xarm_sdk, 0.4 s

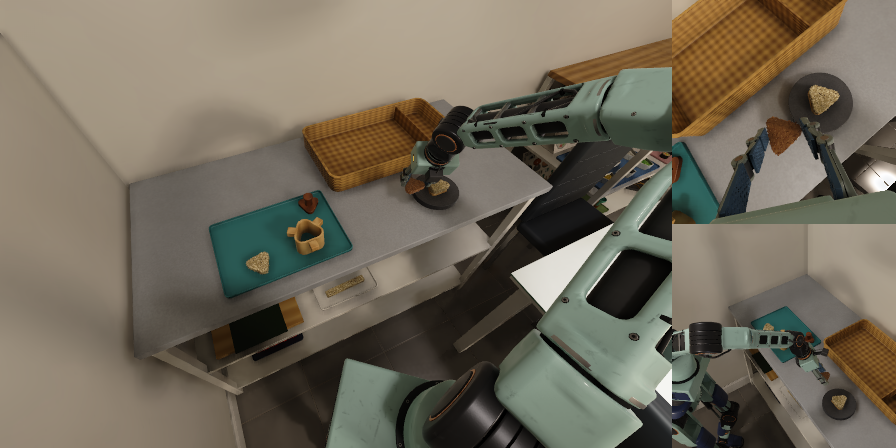R 624 75 114, 43 10 -90, 22 -98 0, 57. Camera -8 154 695, 58 15 -80, 24 -97 0
arm.set_servo_cartesian([623.6, 75.3, 114.1, -179.8, -26.1, 12.4])
arm.set_gripper_position(348)

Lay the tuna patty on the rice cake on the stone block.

arm.set_servo_cartesian([660.8, 10.1, 107.9, -179.9, -26.2, 9.4])
arm.set_gripper_position(340)
